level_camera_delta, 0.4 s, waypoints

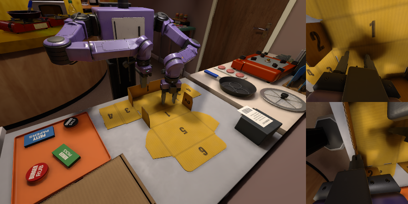R -39 397 659, -1 100 2, 51 2 -86, 3. L 101 446 585, 0 100 1, -98 0 -18, 48. Base. Camera 467, 2 62 79, 100 -4 0

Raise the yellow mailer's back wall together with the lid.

R499506501501500501498 L525420487507482502487 B500500500
